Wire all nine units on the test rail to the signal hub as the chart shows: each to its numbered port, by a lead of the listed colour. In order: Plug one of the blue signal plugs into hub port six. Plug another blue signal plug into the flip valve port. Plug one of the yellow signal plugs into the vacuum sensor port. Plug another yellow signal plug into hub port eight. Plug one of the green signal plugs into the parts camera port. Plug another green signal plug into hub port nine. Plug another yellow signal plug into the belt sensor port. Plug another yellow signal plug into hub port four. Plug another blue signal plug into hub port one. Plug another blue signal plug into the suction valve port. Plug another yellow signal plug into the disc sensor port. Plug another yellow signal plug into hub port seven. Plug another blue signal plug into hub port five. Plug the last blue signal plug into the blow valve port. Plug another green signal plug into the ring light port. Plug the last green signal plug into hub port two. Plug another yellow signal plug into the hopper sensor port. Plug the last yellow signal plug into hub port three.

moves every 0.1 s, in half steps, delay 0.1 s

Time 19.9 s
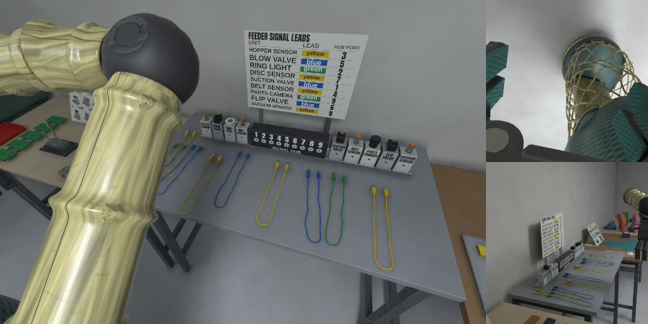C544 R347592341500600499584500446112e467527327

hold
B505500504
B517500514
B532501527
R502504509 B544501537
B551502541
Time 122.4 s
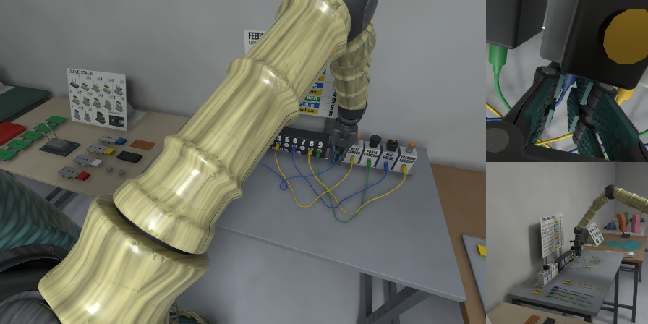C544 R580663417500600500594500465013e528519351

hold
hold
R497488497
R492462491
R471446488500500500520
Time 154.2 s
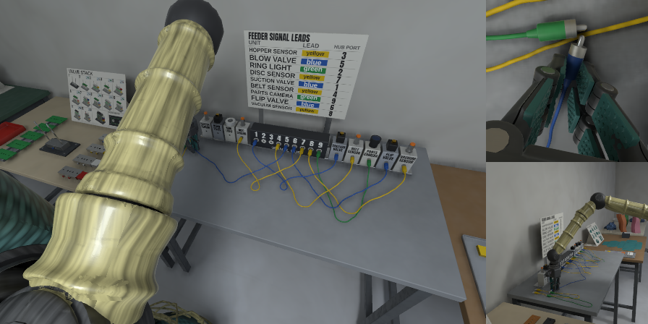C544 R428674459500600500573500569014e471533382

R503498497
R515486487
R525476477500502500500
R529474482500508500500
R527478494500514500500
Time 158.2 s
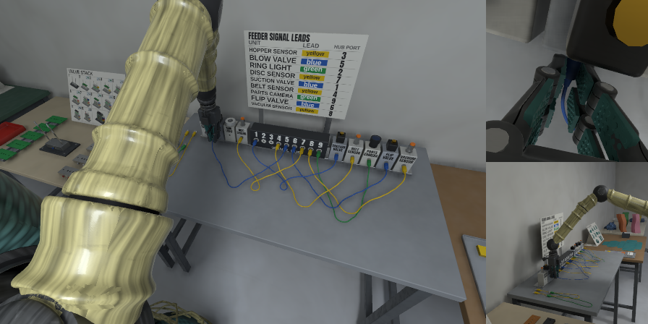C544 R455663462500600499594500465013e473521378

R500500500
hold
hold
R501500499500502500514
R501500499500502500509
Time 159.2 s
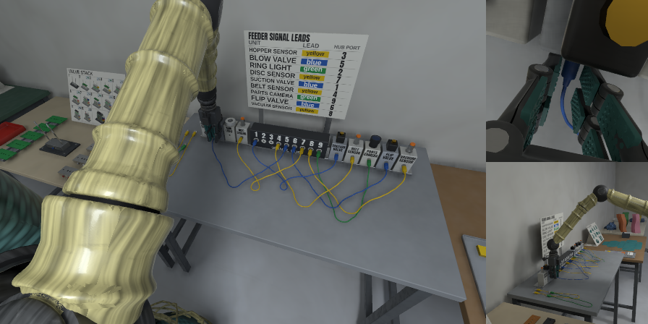C544 R455663462500600500593500464023e473520378

R493460490
R472448487500500500519
R438456491
R412476495500502500500
R404490503499504499500e440496505
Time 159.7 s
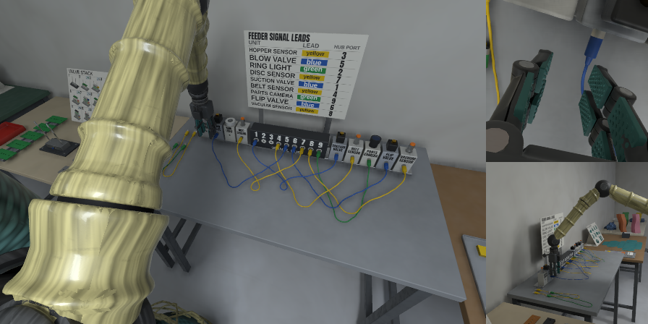C544 R446654460500600500593500464042e468513375

R401496506
R402500504500502500500e453512510
R405500505501504501500e478522512
R406500506e499530514
R416500505500502500500e496530514
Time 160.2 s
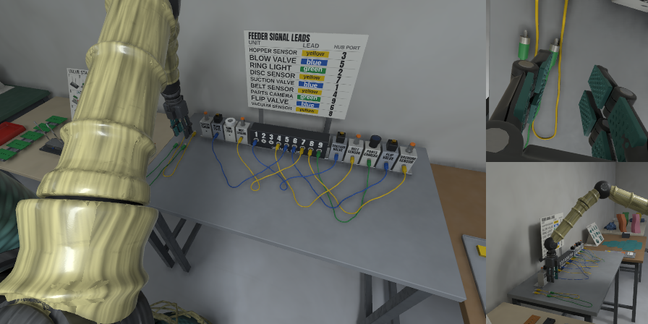C544 R419653461500600500592500461042e455515377

R433500503500502500500e488522511
R456500502e491516505
R480500499
hold
hold
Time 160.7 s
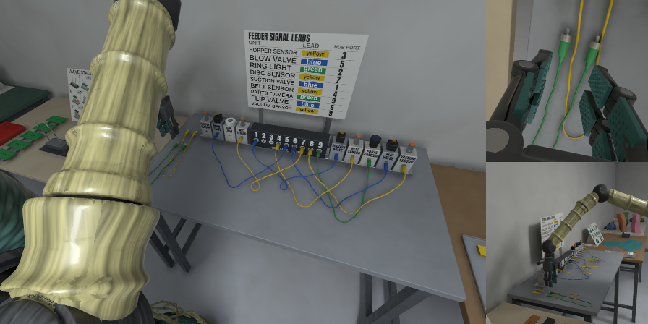C544 R406653462500600500592500460042e453520380

hold
R493530504500496500486e518534514
R490562507500492500500e518562524
R494580505500492500500e503566521
R496578501e496558517
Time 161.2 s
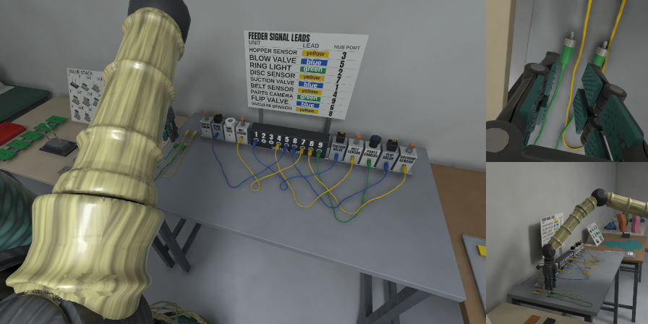C544 R405662463500600500593500463028e455527382

R496560498e506550513
R499538499e516540509
R501520501
hold
hold
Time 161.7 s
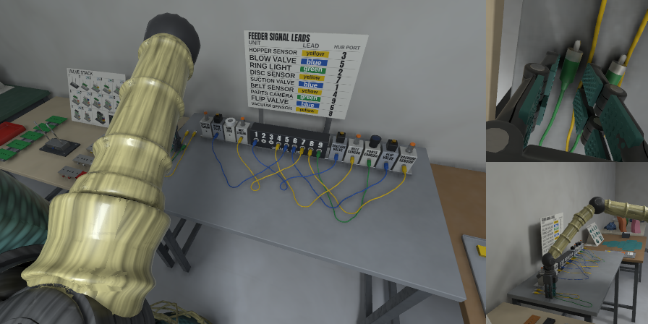C544 R405674463500600500593500465028e457539386

R499500499500500500472
hold
hold
hold
hold
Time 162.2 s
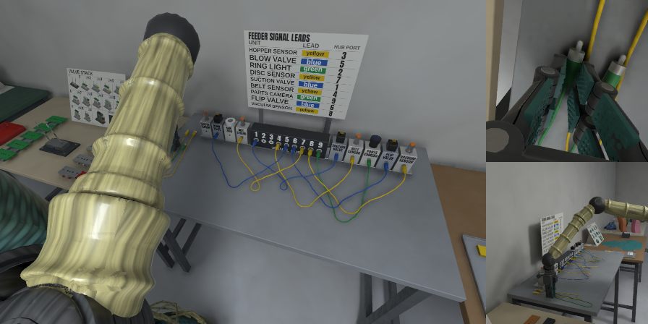C544 R405674463500600500593500464014e457539386

hold
R514478498
R533458495
R561452491
R584462484e571460480
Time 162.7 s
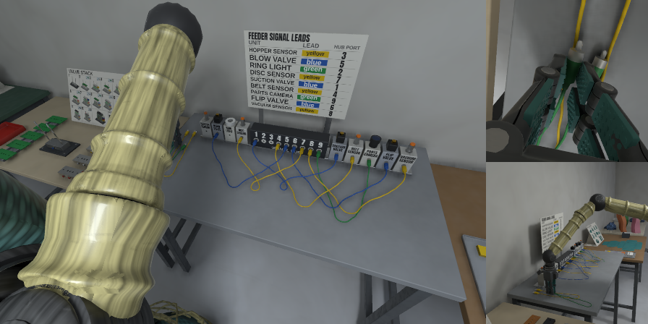C544 R410668462500600500593500464014e460535384

R599466484
R601470484
R601474484
R600476483e575476473
R603482483
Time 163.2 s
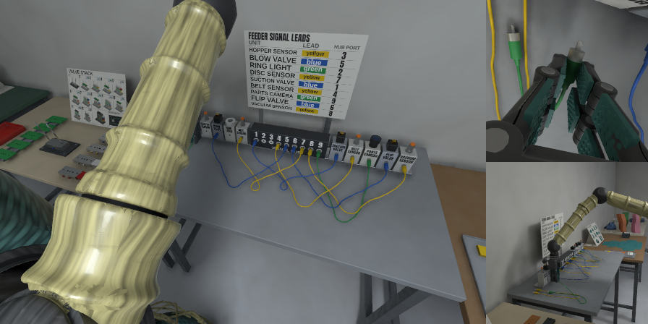C544 R436660458500600500593500464014e478524378

R606492483
R601502485
R591510485e562506477
R573518489500500500500
R551524492
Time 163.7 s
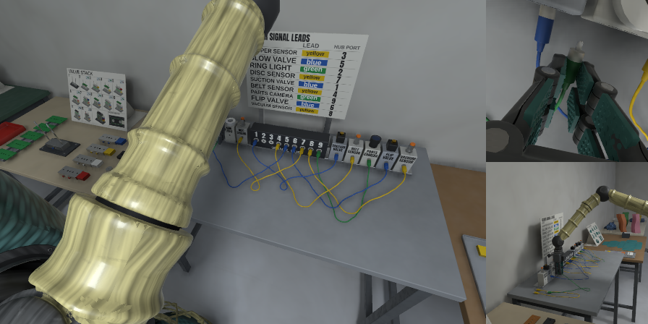C544 R463660453500600500593500464014e497521371

R526516496
hold
hold
hold
hold
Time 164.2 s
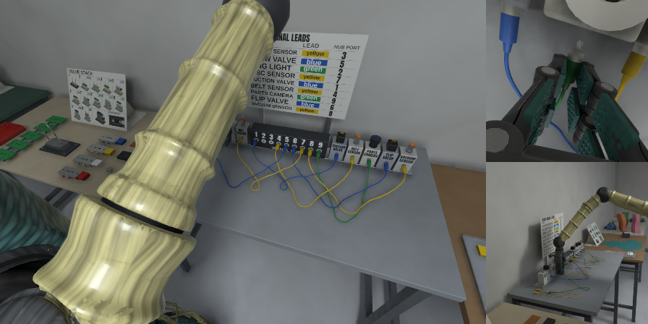C544 R468662452500600500593500465014e502523369

R500500503
R500500508
R499500511
R501500513
R502500511
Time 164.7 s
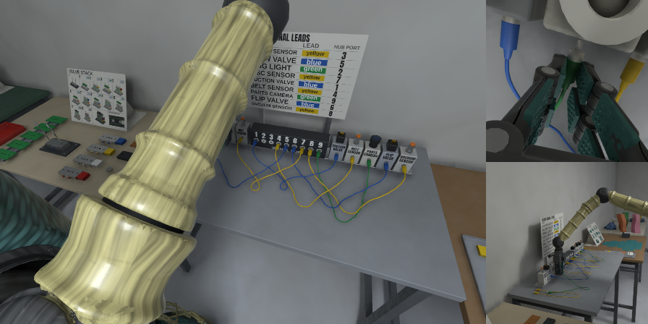C544 R468662454500600500593500465014e501524370

R504498510
R504498510
R507498510
R506498510
R506498513
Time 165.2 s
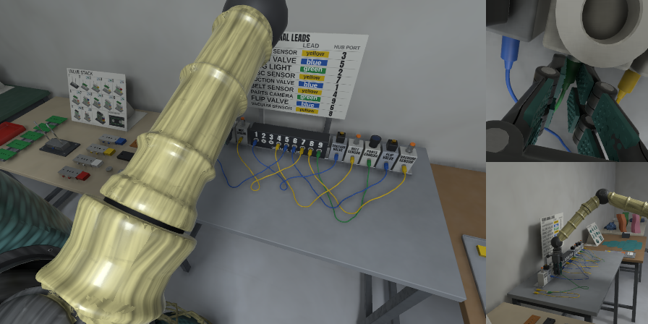C544 R469663457499600499594500465014e501526371

R508498515
R508498515
R505498506
R501498499
hold
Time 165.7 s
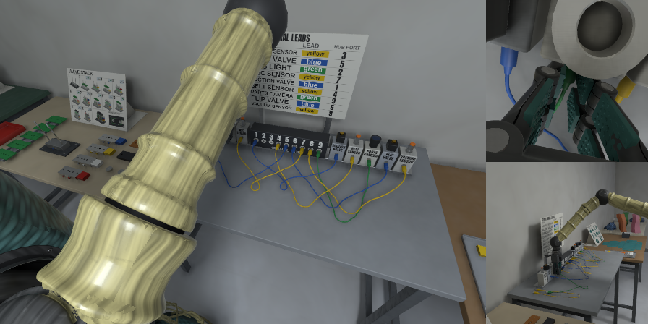C544 R469663458499600499594500465014e501528371

R501498499
hold
hold
R501498499
hold
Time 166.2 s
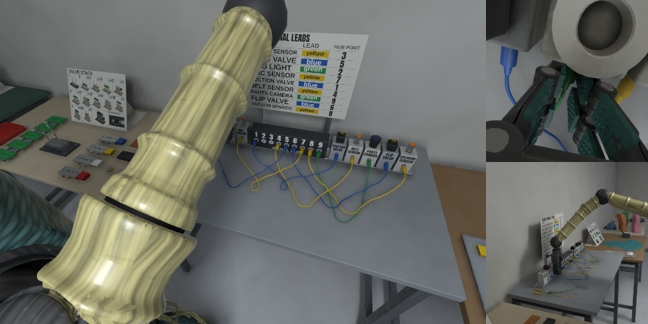C544 R469663458500600500594500465014e501527371

hold
hold
hold
hold
hold
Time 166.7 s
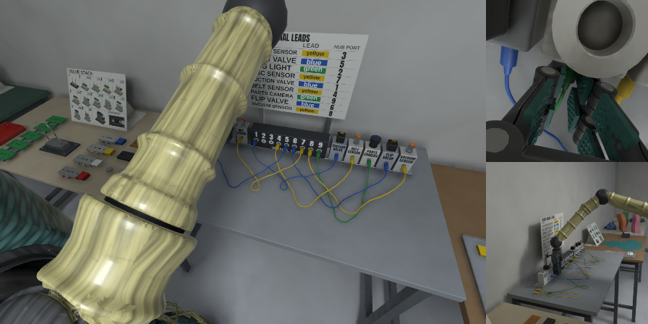C544 R469663458500600500594500465014e501527371

hold
hold
hold
hold
hold
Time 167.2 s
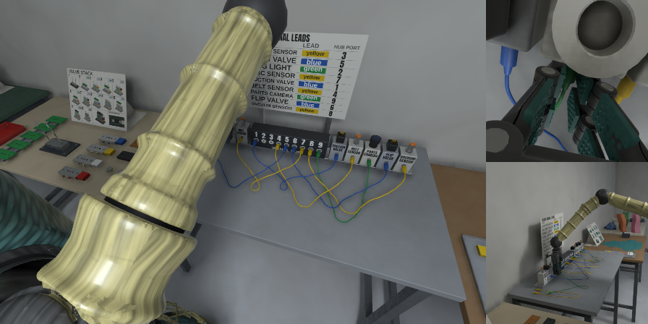C544 R469663458500600500594500465014e501527371

hold
hold
hold
hold
hold
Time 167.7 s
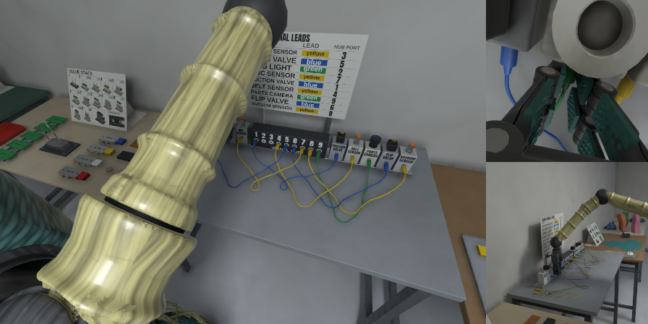C544 R469663458500600500594500465014e501527371

hold
hold
hold
hold
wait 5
R501498499500502500514
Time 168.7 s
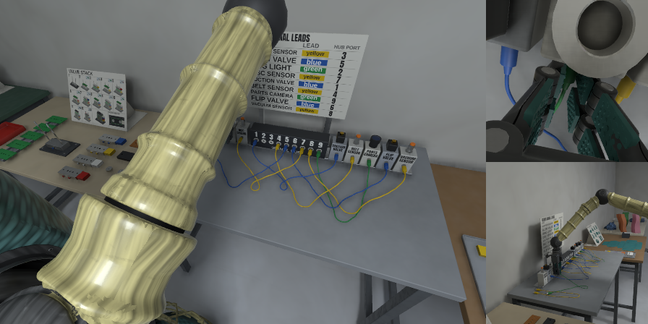C544 R469663458500600500594500465014e501527371

R501498499500502500509
hold
hold
R499498499
R493478493501498499500
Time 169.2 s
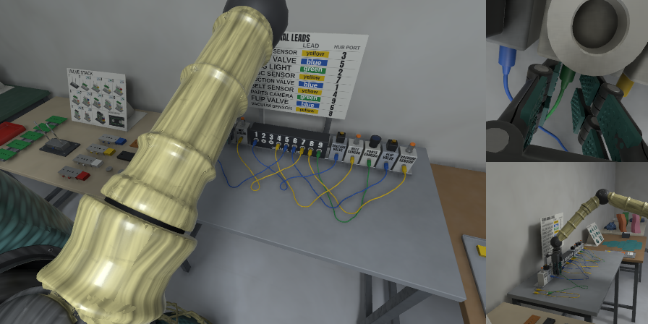C544 R469662458499600500593500464023e501527371

R487454488501496499519e502464485
R462450491500486500500e495470491
R439466498497474500500e481488503
R423484510499466499500e469502514
R421496514500464500500
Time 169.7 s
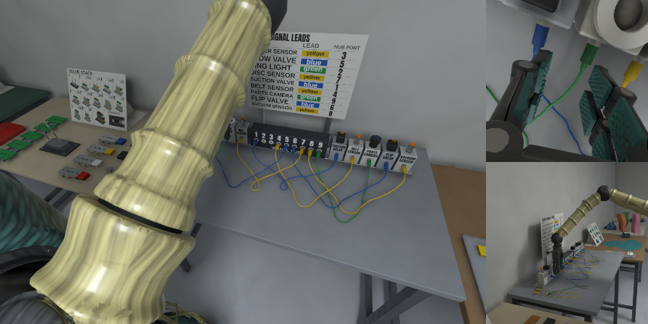C544 R462653456500600500597500475042e499521370

R418500514500464500500
R420500512500464500500
R420500512500464500500
R421500514500464500500e466522519
R420500515500464500500e466526519
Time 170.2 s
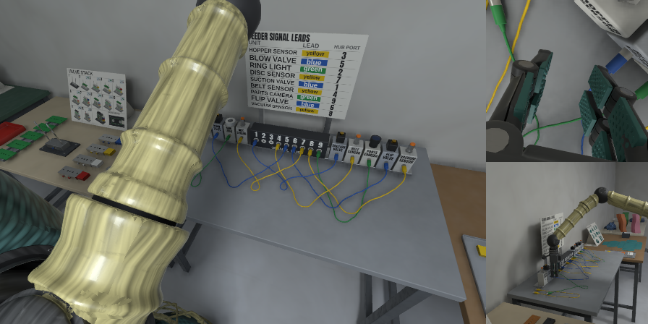C544 R440653460500600500600500509042e488524375

R421500514501466501500
R428500513501470501500
R438498512500472500500
R463500506500482500500
R486500499
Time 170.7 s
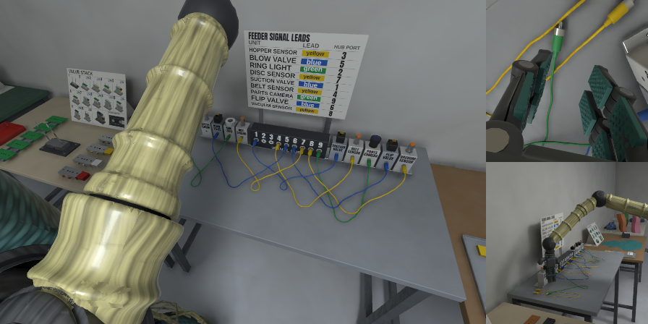C544 R420653464500600500592500539042e478530380

R500500500
hold
R499502499500500500486
R495524497500498500500
R492554494500496500500e495536512
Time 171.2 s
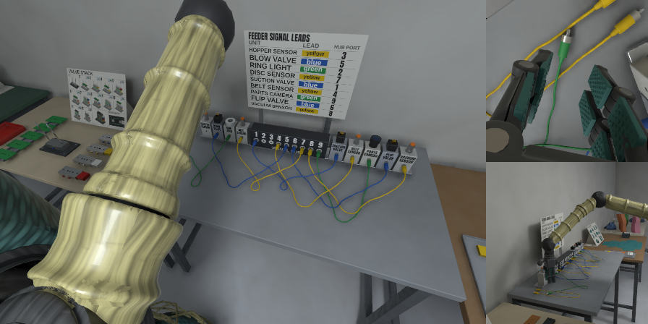C544 R418653464500600500591500541036e477531381

R492574494e494550514
R496578498e491550514
R497564500e491542511
R499544499
R499524499
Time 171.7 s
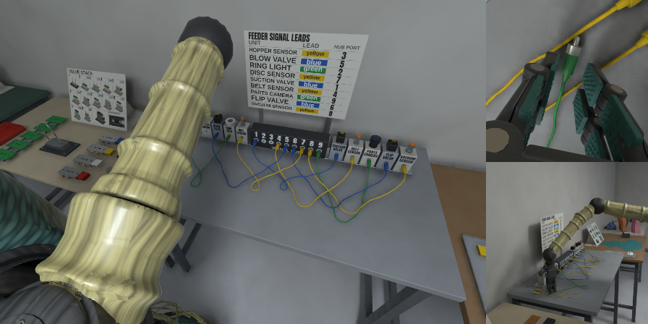C544 R417671463500600499590500543028e475542384

R500508500
R500500500500500500490
R500500500500500500490
R500502500500500500490
R500500500500500500491
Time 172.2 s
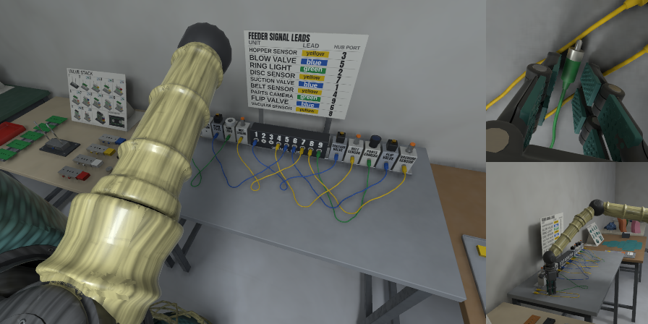C544 R417674463500600500590500543018e474544385

R500500500500500500491
R500500500500500500491
hold
hold
hold
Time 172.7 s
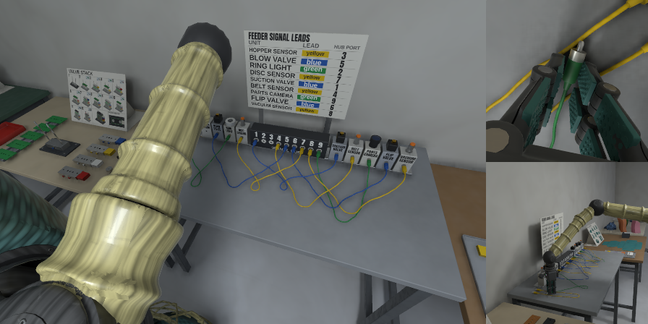C544 R417674463500600500590500543018e474544385

R500500500500500500492
R500500500500500500493
R500500500500500500493
R500500500500500500493
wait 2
R510490481
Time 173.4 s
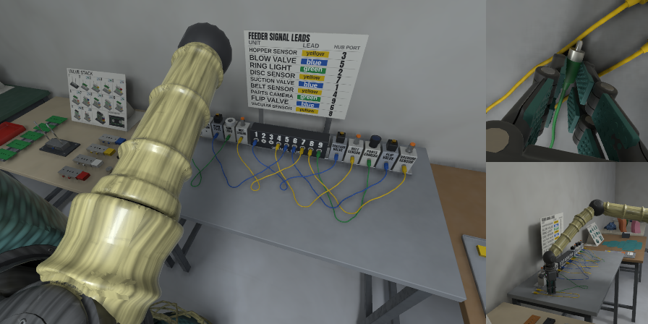C544 R417674463500600500590500543014e474544385

R525478462
R552462465500508500500
R575456473500516500500e561450472
R589458480499522501500
R595464480499526501500
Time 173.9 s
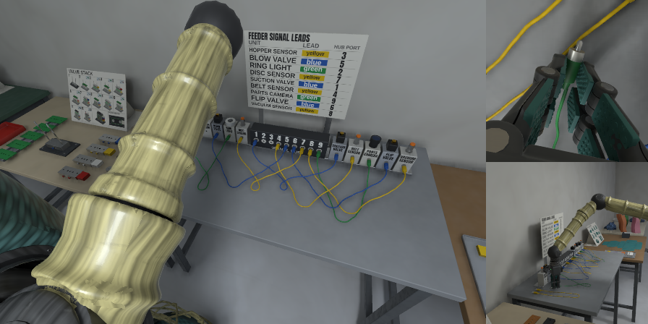C544 R427667456500600501593499538014e483534380

R595464480500528500500
R593466478499526499500e559464464
R596476479499526499500e560476465
R600490480497526500500
R600496477499526501500
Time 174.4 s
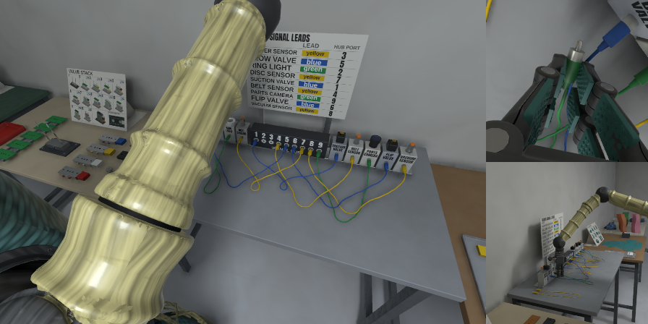C544 R453658450500600501599500514014e500523370

R599498479500526500500e553486466
R598498477499526499500e551490467
R600500477499526499500e549492467
R600500480500526500500e547492466
R599500479500526500500e547494466
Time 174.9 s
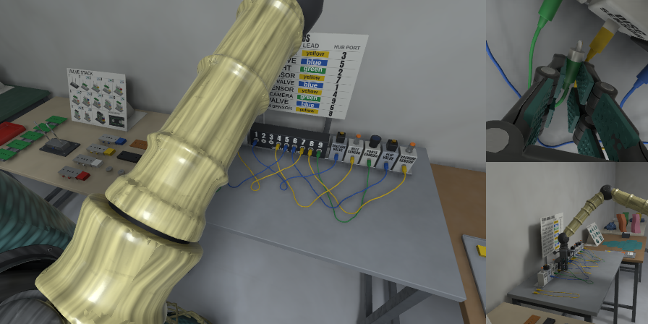C544 R480658444500600500599500489014e514519361

R596500479500526500500e544496466
R589504480499524499500e538500471
R565518485499518499500e526510484
R536528492500512497500e513516499
R513522496e503512503
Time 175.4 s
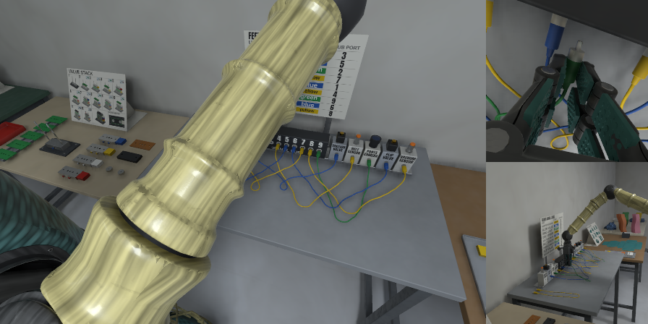C544 R505659439499600500594501467014e526520353

Re499502501
R497500500500500500500
hold
hold
R500500503
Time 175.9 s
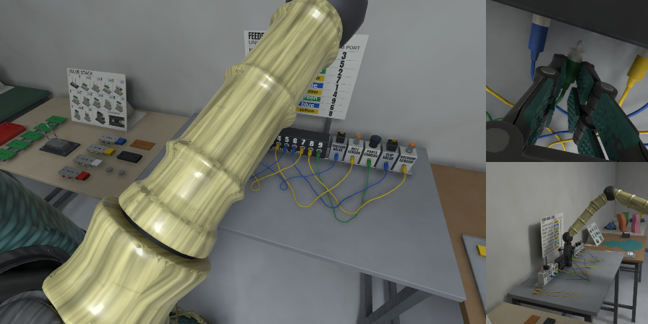C544 R506662439500600500593500465014e526521353

R500500508
R499500511
R501502513
R502500511
R504500510
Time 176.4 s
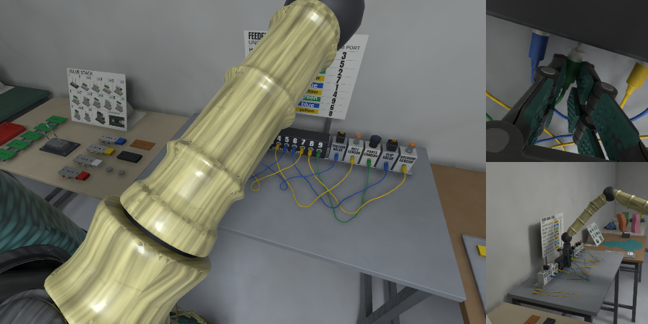C544 R507663441500600500593500465014e526523354

R504498510
R505500512
R506500513
R506500513
R508500515
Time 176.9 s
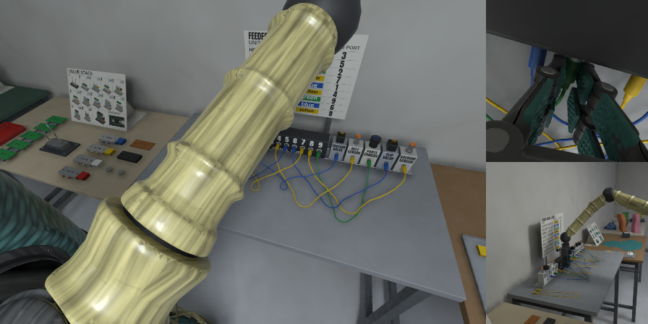C544 R507663443500600499594500465014e525524355

R507500510
R501500501
R501500499
hold
hold
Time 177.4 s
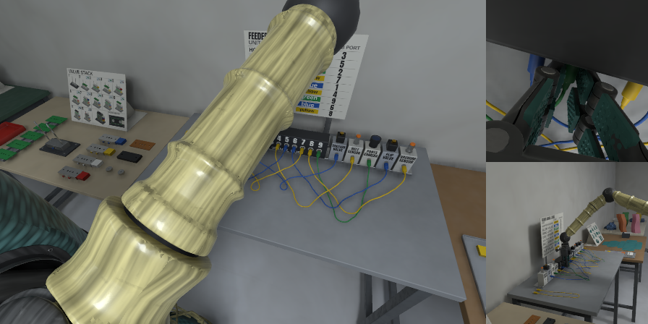C544 R507663444500600500594500465014e525525356

R501500499500502500514
R501500499500500500508
hold
hold
R497498500
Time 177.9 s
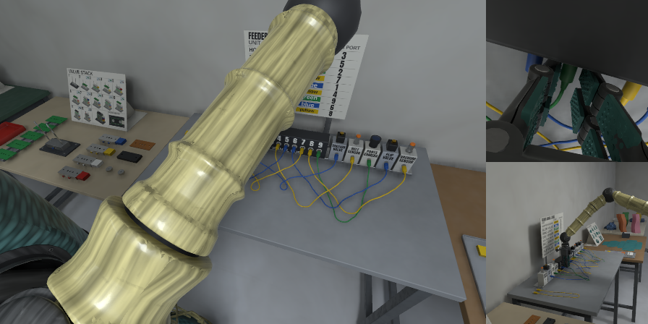C544 R508663444500600500594500465022e525525355

hold
R497488497
R492464491
R472448493500500500520
R437456508
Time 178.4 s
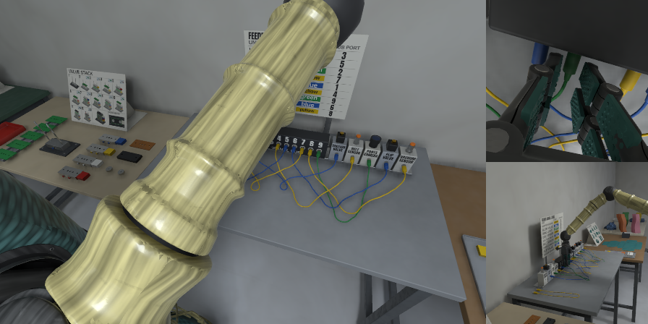C544 R506658443500600500594500465023e525522354

R409474525500498500500e455484527
R397492535e447500537
R400500535500498500500e441506542
R400500535500496500500e438510542
R400498535500496500500e438510539
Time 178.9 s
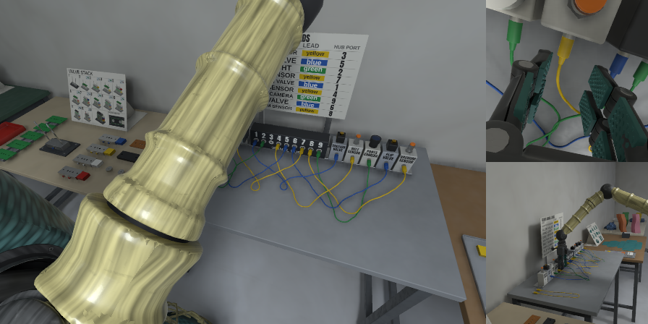C544 R482653450500600500594500467042e513518361

R399500537e437512538
R399500537500498500500e436514536
R400500535501496501500
R400500535501496501500
R402500537
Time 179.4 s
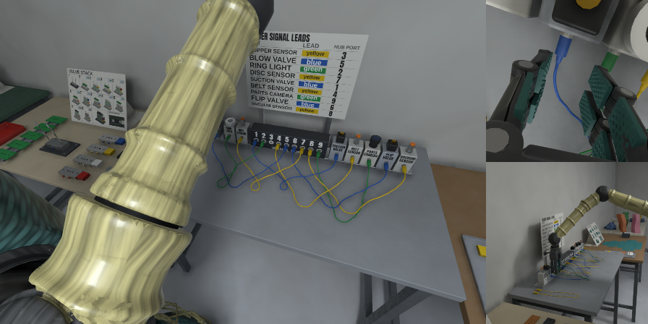C544 R455653460500600500595500469042e495521372

R399500537500498500500e432524532
R399500537500496500500e435528529
R407500540e433532527
R421500552503498500500e436544528
R446500562503498500500
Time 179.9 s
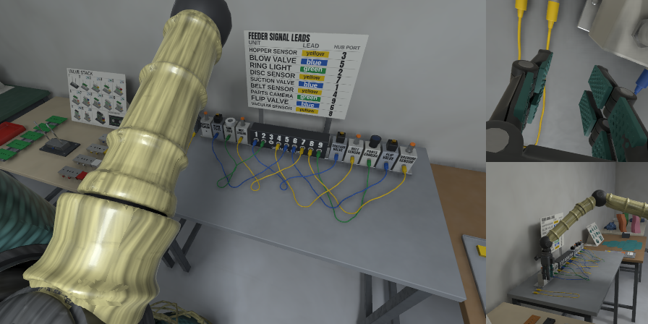C544 R428653471500600499596500472042e476528380

R481500563501498501500
R506500548500498500500
R511500525
hold
hold
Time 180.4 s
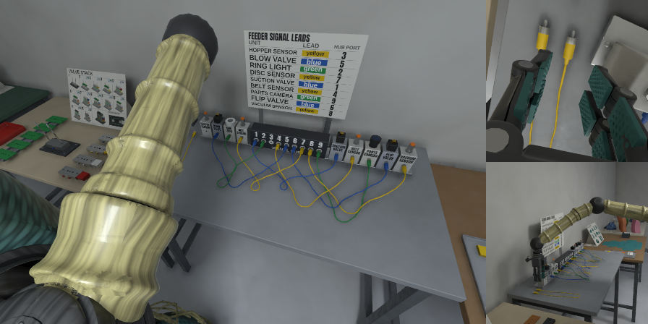C544 R425653483500600499596500473042e467540385

hold
R501532499501494501485
R501566499501490501500
R501582499500492500500
R500576500e495556510
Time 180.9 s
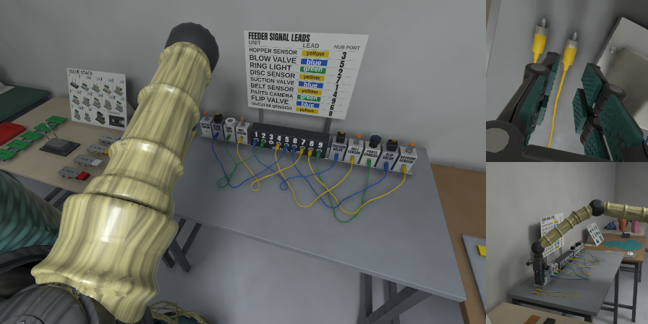C544 R425662483500600500597500478027e467544386

R500560500e498546507
R501542499e498530504
R501520499
hold
hold
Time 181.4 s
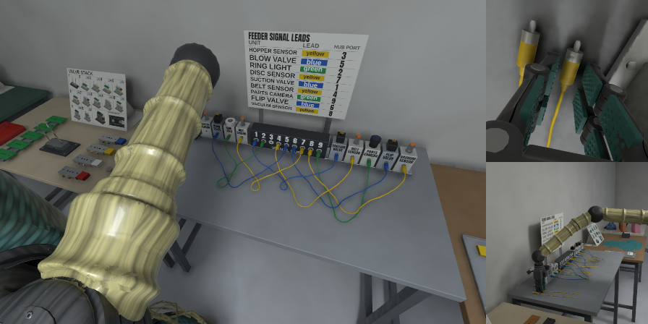C544 R425674483500600500598500478027e466555387

R500498500500500500473
R500500500
hold
hold
R497498494
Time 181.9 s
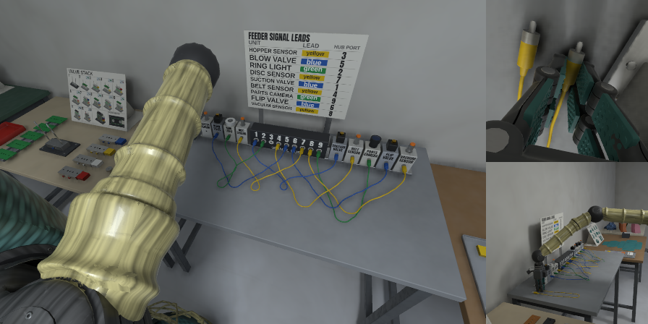C544 R425674483500600500598500478014e466555387

R490492474
R486482451500504500500
R498468435500510500500
R519460432500512500500
R551458446499514501500e552430475
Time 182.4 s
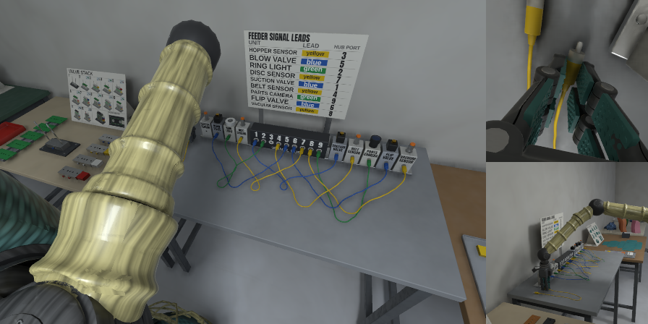C544 R424670472500600501597500474014e468543385

R571462463497514500500e562448474
R568474474497510500500e554466479
R552488480497506500500e536480484
R528498489
R509500498500502500500
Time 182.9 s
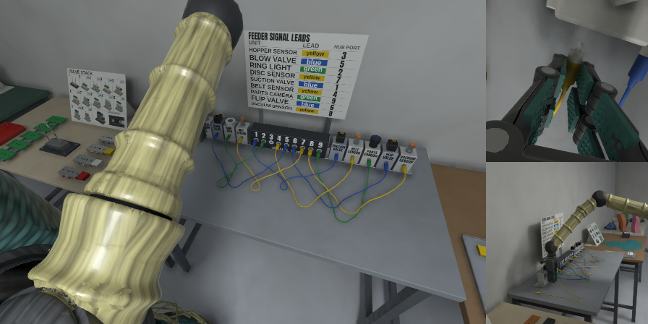C544 R439663463500600500594500465014e481530379

hold
hold
R500498500
R501498504
R502498509
R502500511
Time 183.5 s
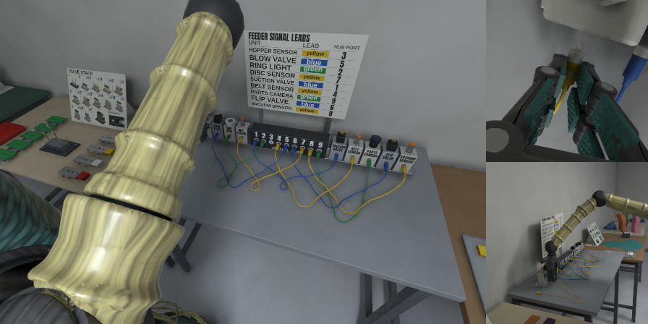C544 R440663463500600500593500465014e482529379

R501500510
R501500510
R502500511
R504500510
R507500510
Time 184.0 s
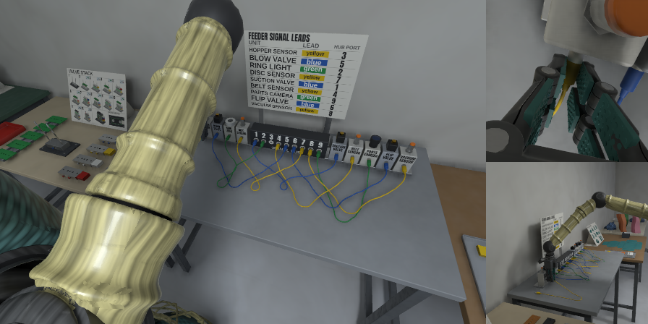C544 R440663466500600500594500465014e481532380

R506500513
R506500513
R508500515
R508500515
R504500507
